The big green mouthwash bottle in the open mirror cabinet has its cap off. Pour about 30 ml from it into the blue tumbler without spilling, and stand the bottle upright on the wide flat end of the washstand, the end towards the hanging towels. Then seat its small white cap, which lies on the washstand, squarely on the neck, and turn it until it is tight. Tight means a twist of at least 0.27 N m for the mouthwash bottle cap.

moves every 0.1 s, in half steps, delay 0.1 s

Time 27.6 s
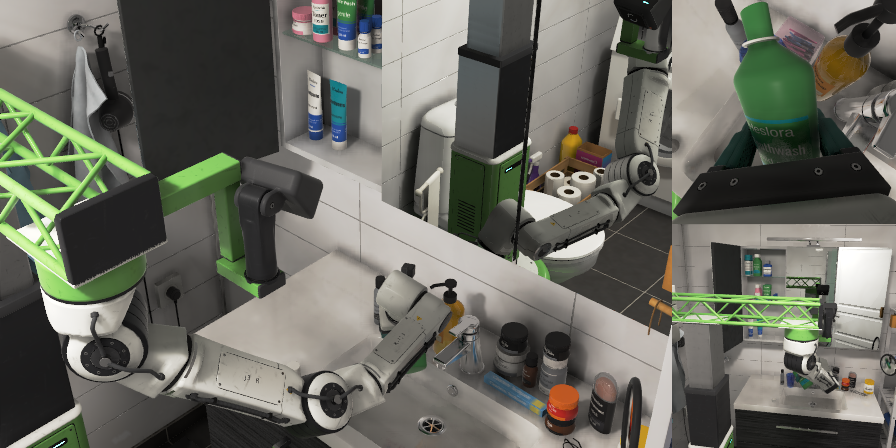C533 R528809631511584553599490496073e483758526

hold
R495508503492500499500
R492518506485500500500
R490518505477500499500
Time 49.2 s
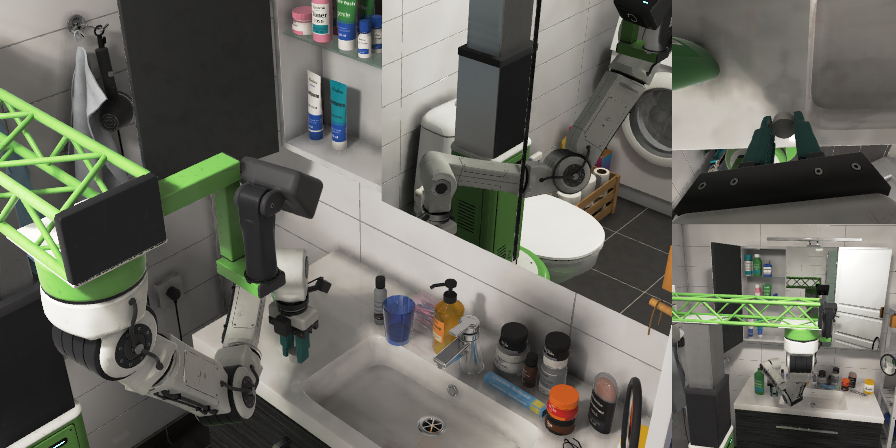C533 R470822633500600502580501440028e442776552

R536406539507518498500
R532406544507518498500
R520406548506518500500
R505408550506520500500
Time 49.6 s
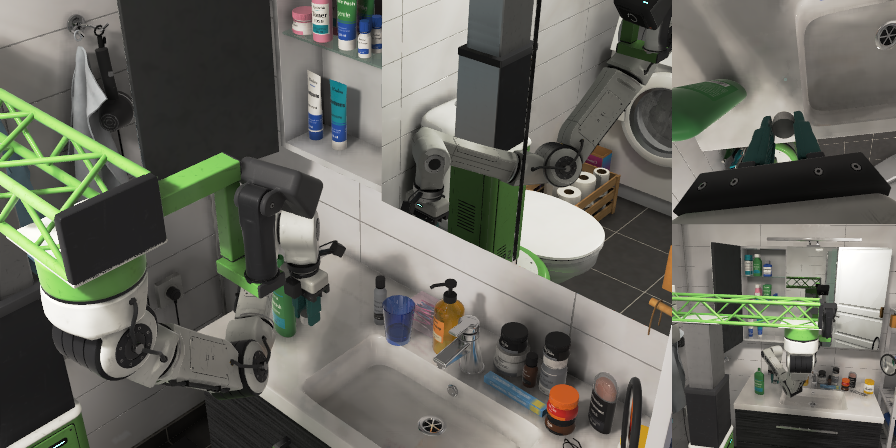C533 R476802641502600506572503430028e448768559

R487412553502520501500e497446556
R472416556499518502500e487440561
R462428559497516501500
R458446558495516503500
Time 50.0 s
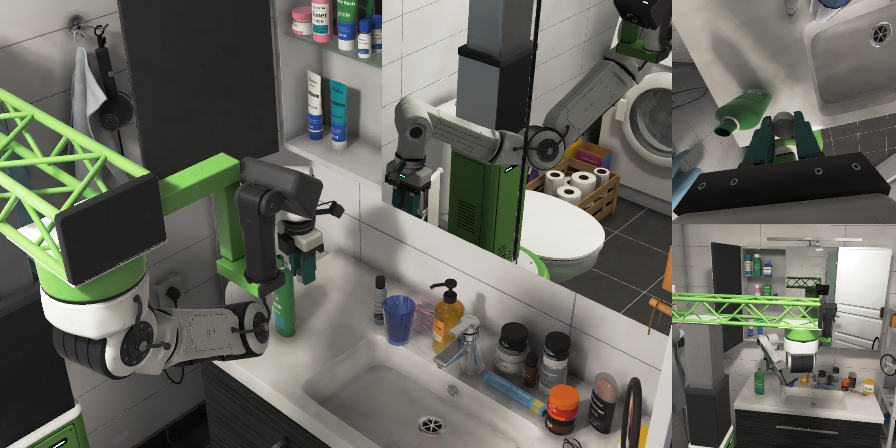C533 R473784653502600507561505421028e448756571

R455470557493514502500
R455488555493510502500
R463502545495508503500
R473506531497506501500
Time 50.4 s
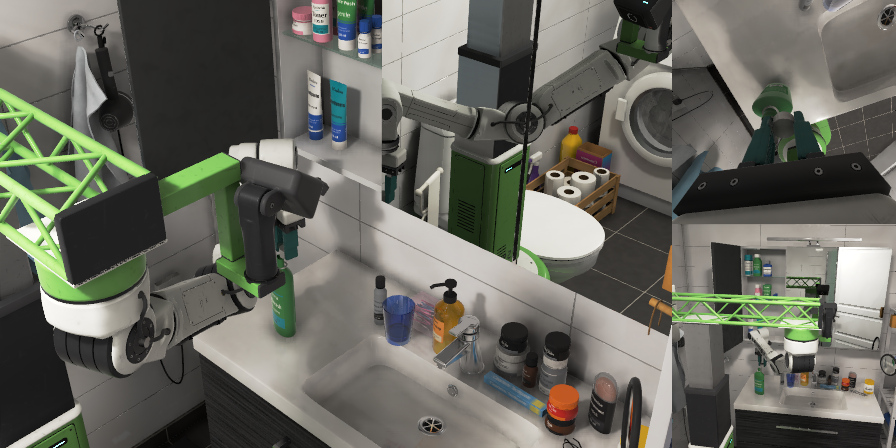C533 R464778665501600502554501416028e443742583

R484508518497502501500
R493506508
R497504503500500500500
R500502500
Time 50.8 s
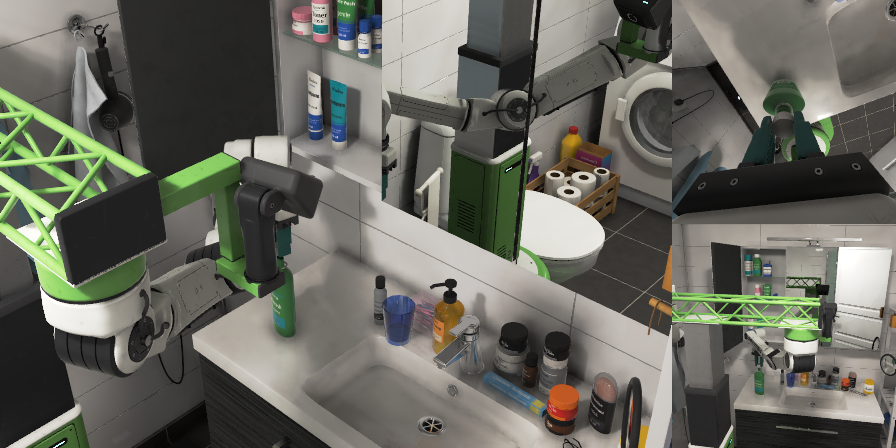C533 R461780669500600500552500415028e440735587

hold
hold
hold
hold
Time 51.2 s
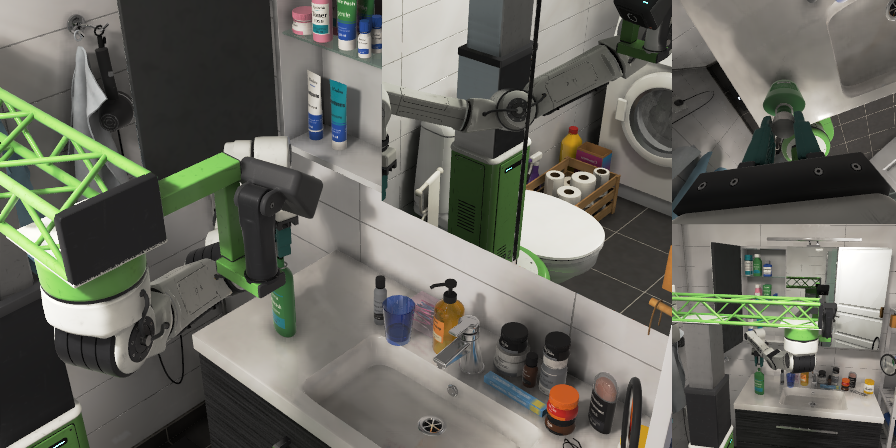C533 R461780669500600500552500415028e440735587

hold
R501500498
hold
hold
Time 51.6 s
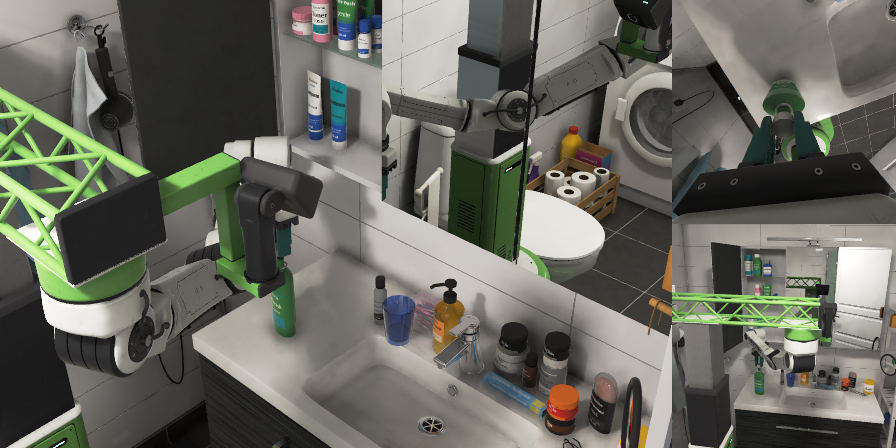C533 R461780668500600500552500415028e440736587

hold
R500500500
R500504500
R498508499
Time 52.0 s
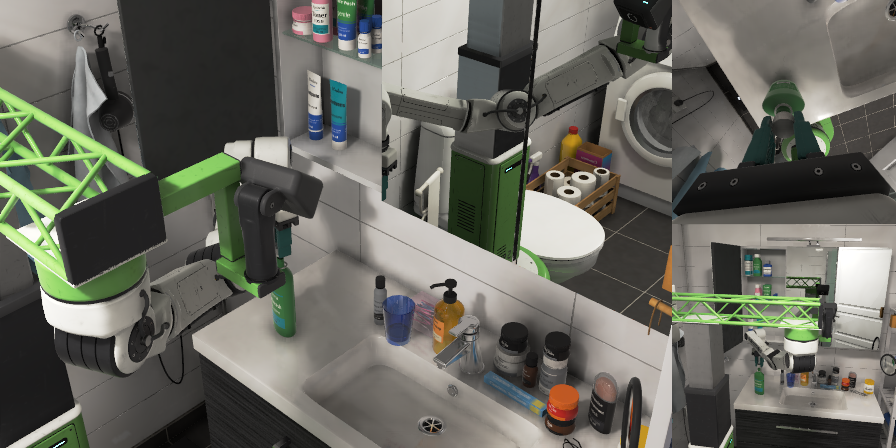C533 R462780668500600500552500415028e440736587

R498512499
R499514502
R499514502
R500514500
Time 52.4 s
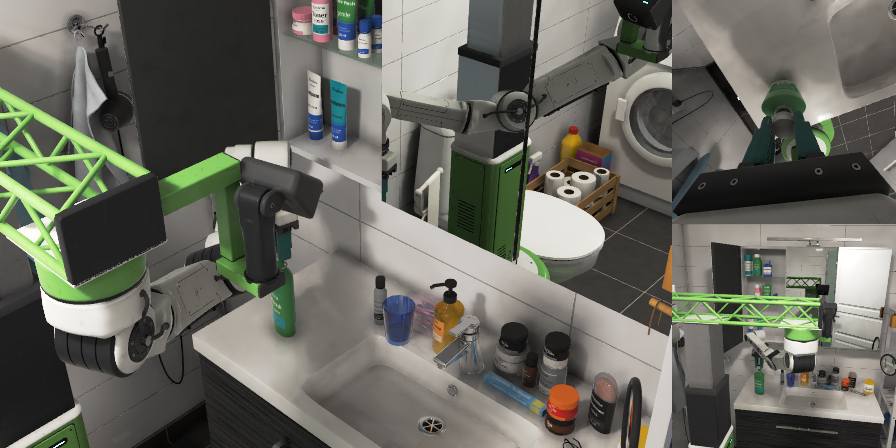C533 R461783669500600500552500415028e439736587

R501514498
R500514500
R500512500
R500508500
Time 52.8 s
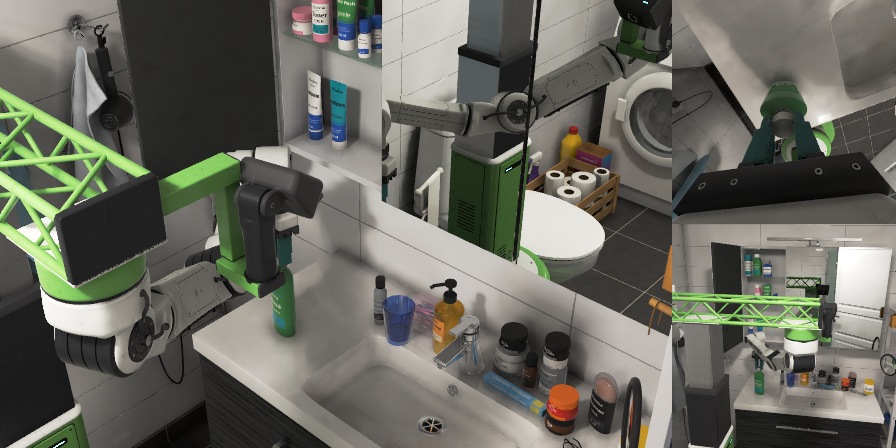C533 R461786669500600500552500415028e439737587

R500506500
hold
hold
R499506497500524500500
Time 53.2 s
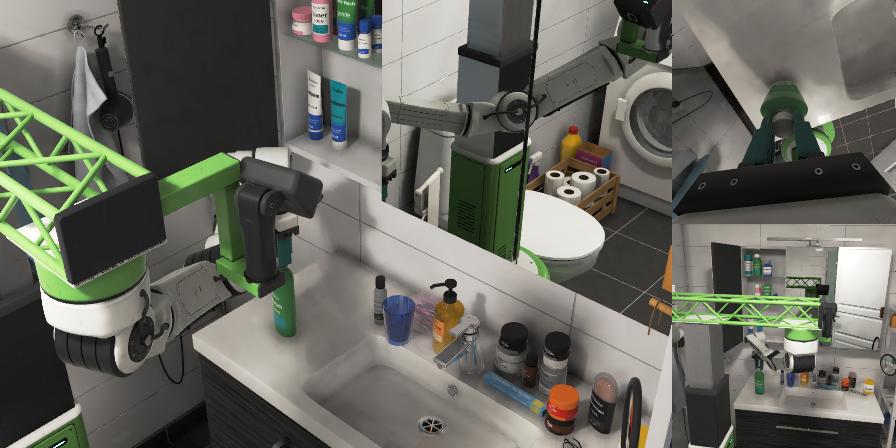C533 R461786669500600500552500415028e439737587

R499508497500548500500
R500510500500574500500
R500512500500592500500
R498512499500600500500
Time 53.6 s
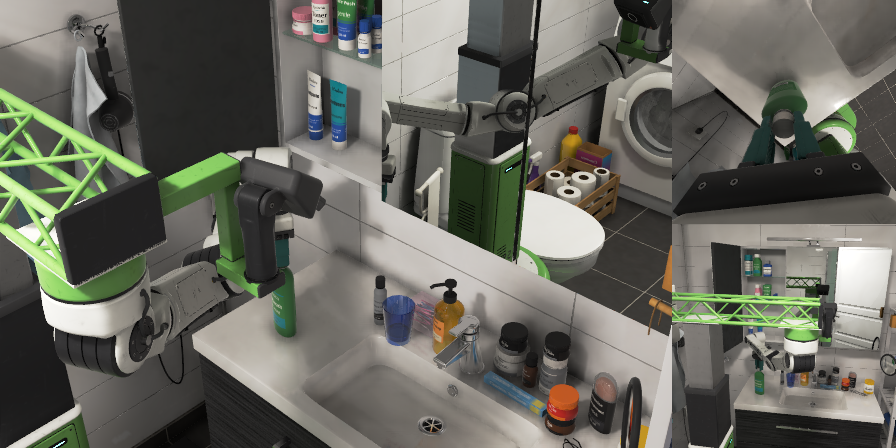C533 R462786669500600500515500401028e438737587

R498514499500600500500
R498516499500602500500
R498518499500602500500
R499520497500602500500
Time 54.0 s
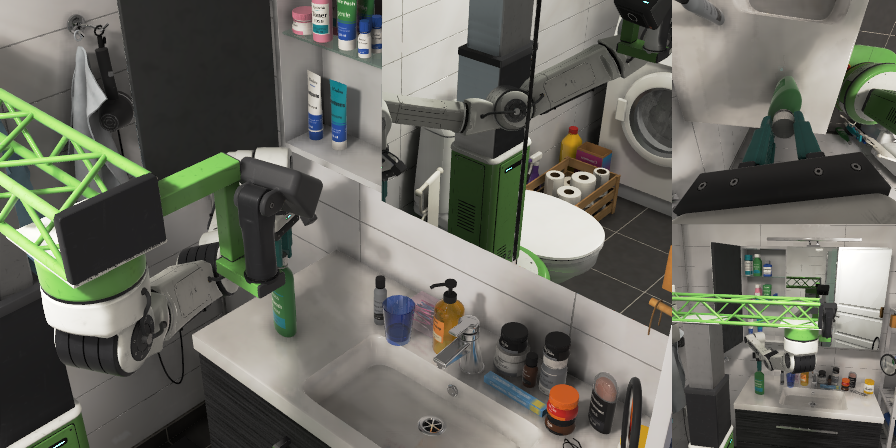C533 R461787669500600500445500417028e435736588

R499522497500602500500
R499524497500602500500
R498524499500602500500
R499526497500602500500
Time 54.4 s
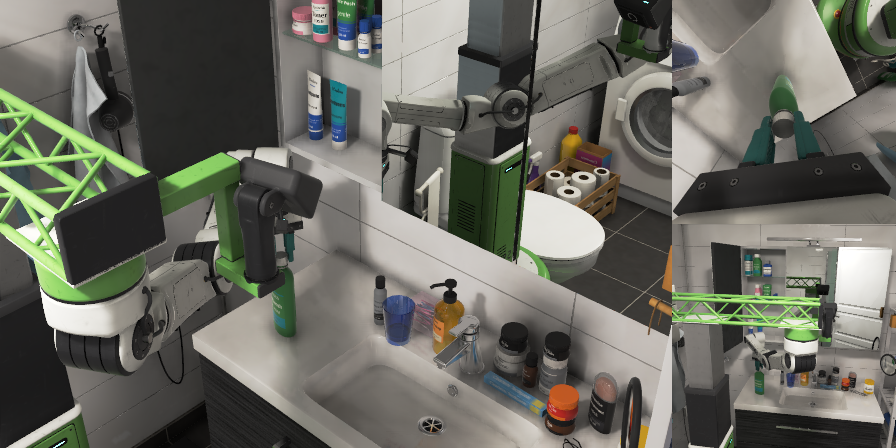C533 R462787669500600500403500475028e433735589

R499528497500602500500
R499530497500602500500
R499532497500602500500
R497534497500602500500
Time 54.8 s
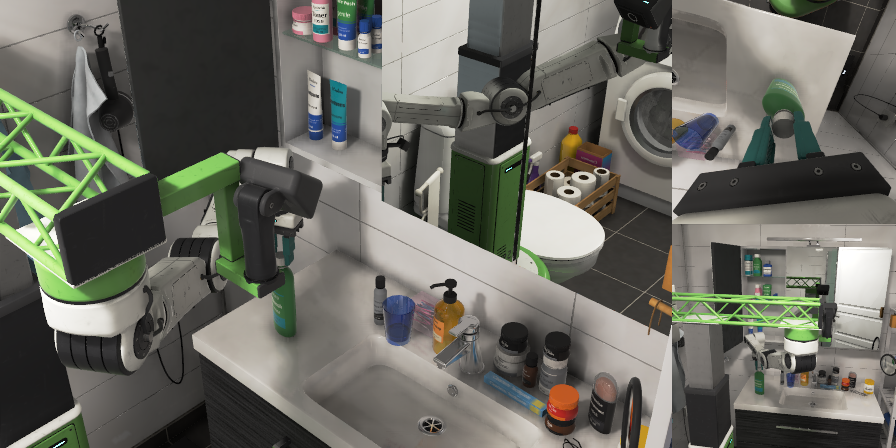C533 R462787669500600500412500547028e431734590

R497534497500602500500
R497536497500602500500
R499538497502604501500
R499540497502602501500
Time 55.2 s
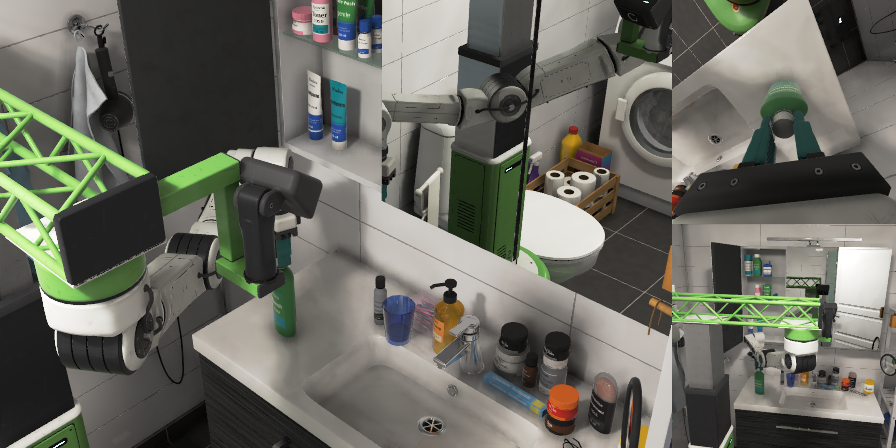C533 R462787669500600500466500594028e430732591

R497542497502602501500
R497542497500602500500
R497542497500602500500
R497542497502602501500
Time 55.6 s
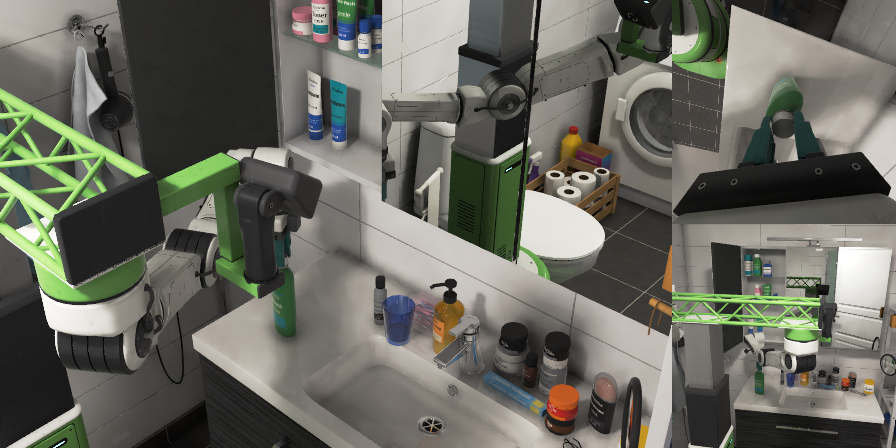C533 R462787669501600500538500592028e428731592

R496542494502598501500
R497542495502580501500
R497542495499558502500
R496542492499532502500
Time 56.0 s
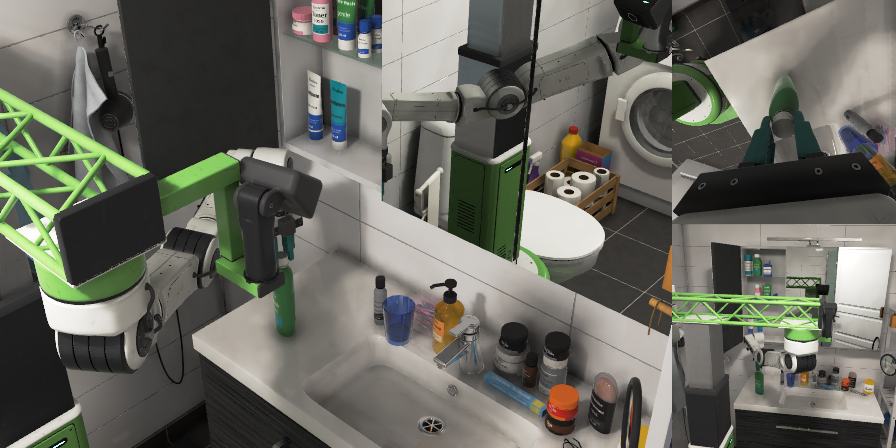C533 R462787669501600501585499553028e427731592

hold
hold
hold
R498536493
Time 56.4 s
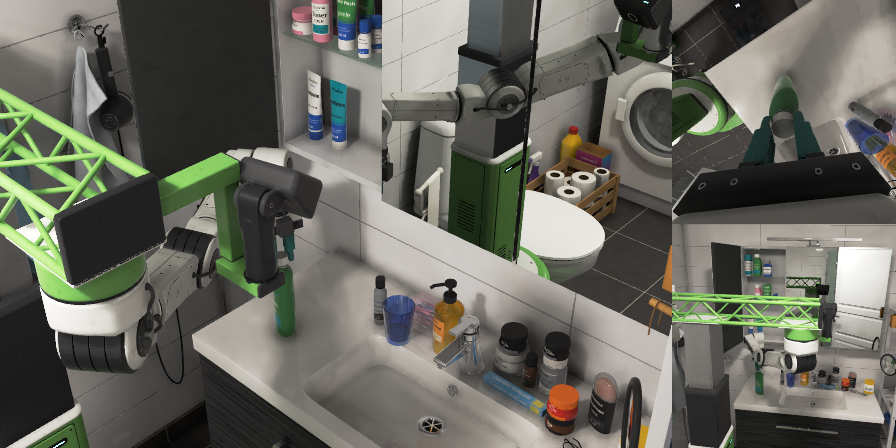C533 R462787669501600501589498545028e427731592

R497530495
R497522495
R499512497500500500500
R498506499e496504499
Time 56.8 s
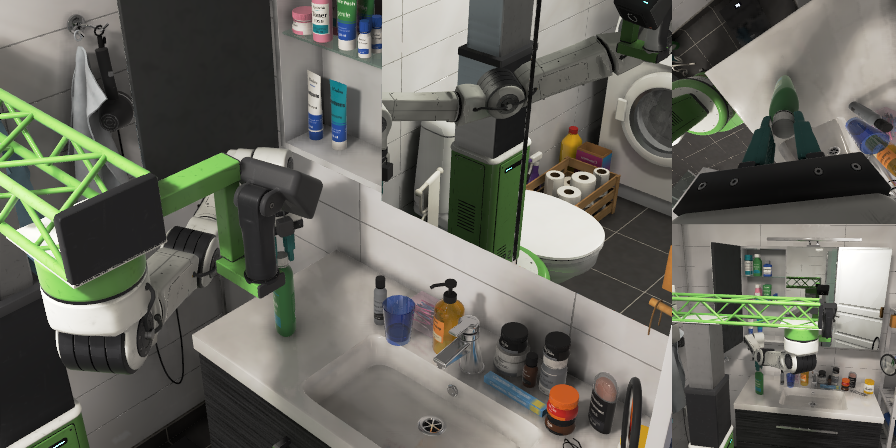C533 R462787669501600501589499545028e427731592

R500502500502500501523e494502500
R500500500
hold
hold
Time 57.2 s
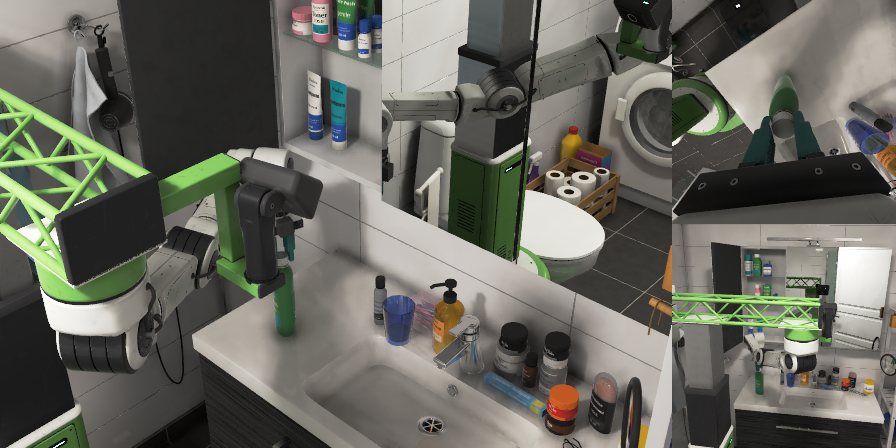C533 R462787669501600501589499545028e426731592

hold
hold
hold
hold
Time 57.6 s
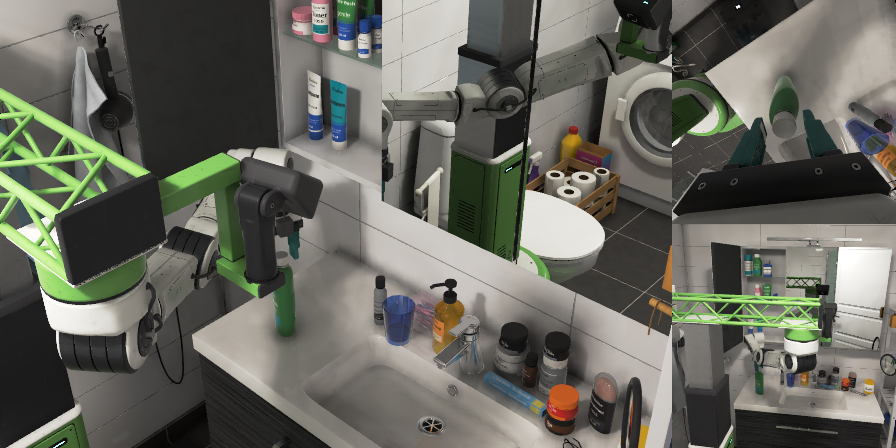C533 R462787669501600501589499545051e426731592

hold
R500496500
R500488500
R500476500
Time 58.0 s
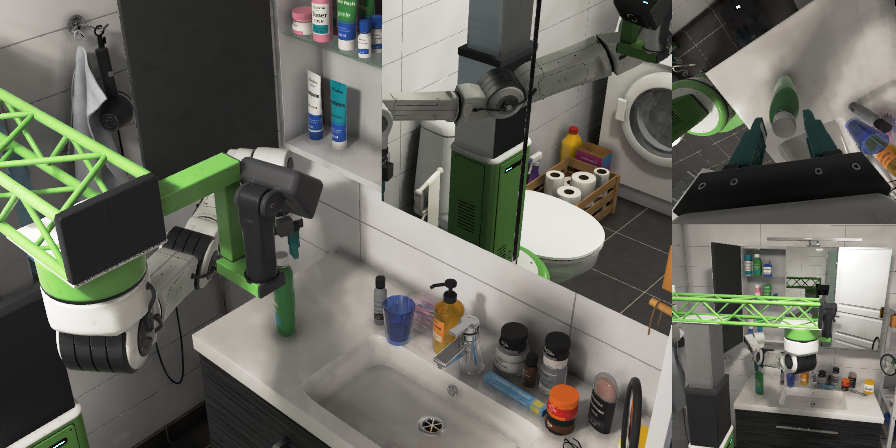C533 R462787669501600501589499545051e426731592

R498466499
R498456499
R500448500
R500446500
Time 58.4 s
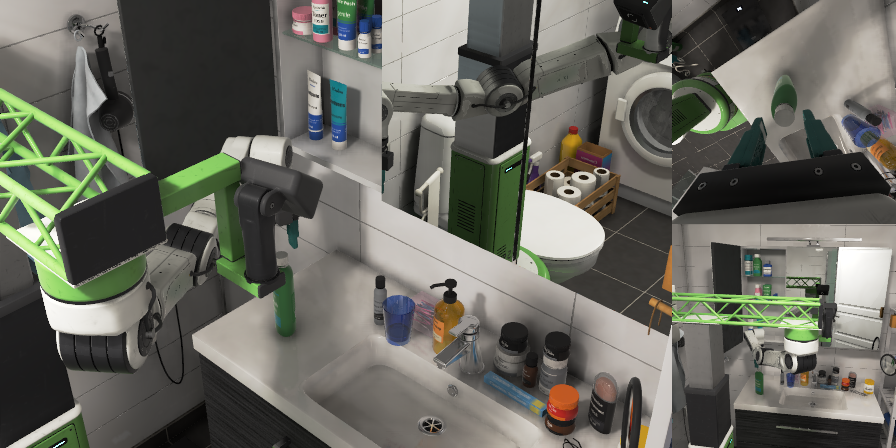C533 R462779670501600502589498545051e426730593

R501450498
R500462500
R500476500
R501488498
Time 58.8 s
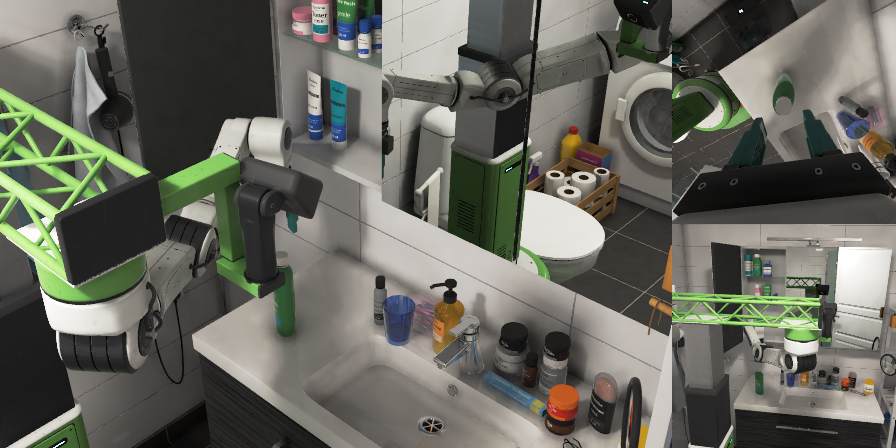C533 R462769670501600502589498545051e425726594

hold
hold
hold
hold
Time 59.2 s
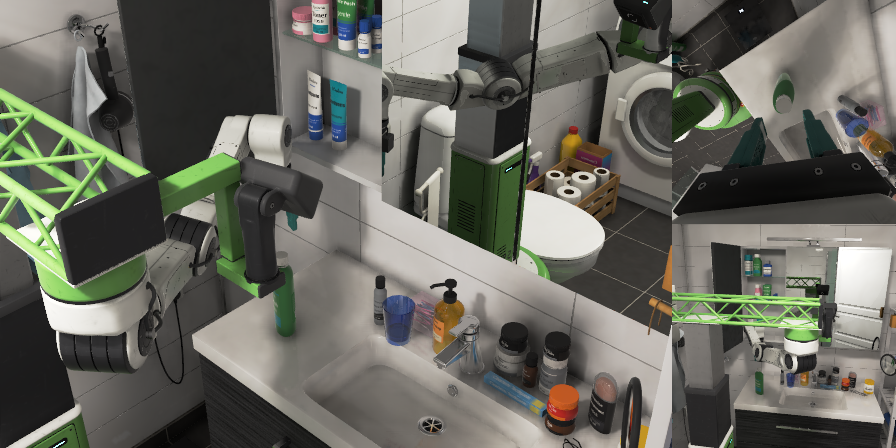C533 R462768669501600501589499545051e425725594

hold
hold
hold
hold
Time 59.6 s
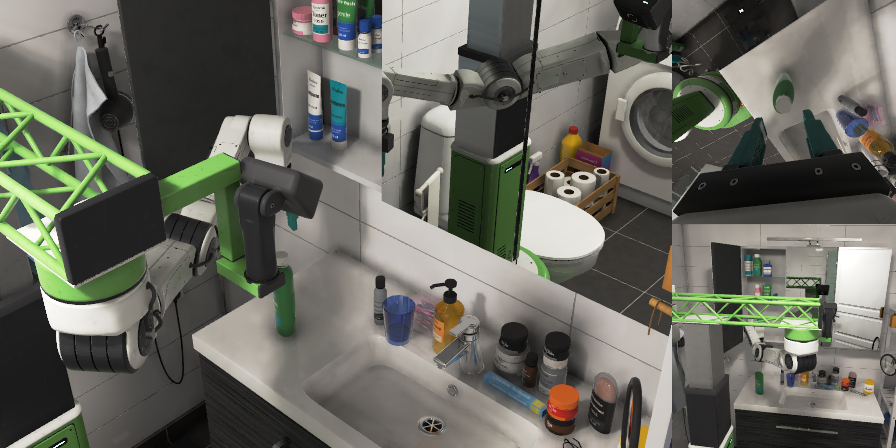C533 R462768669501600502589499545051e425725594

hold
hold
hold
hold
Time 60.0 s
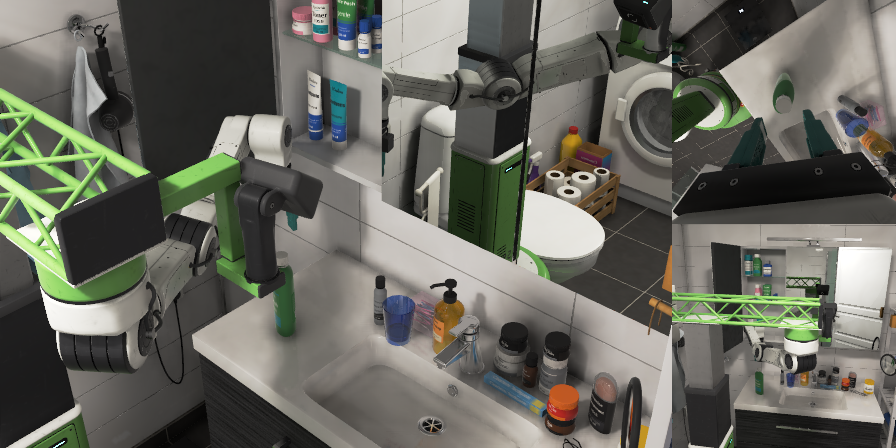C533 R462768669501600502589499545051e425725594

hold
hold
hold
hold
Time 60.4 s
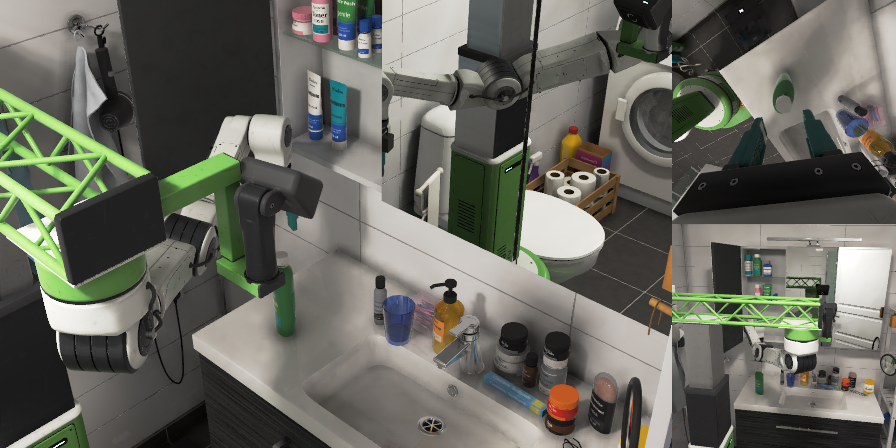C533 R462768669501600502589499545051e425725594

done
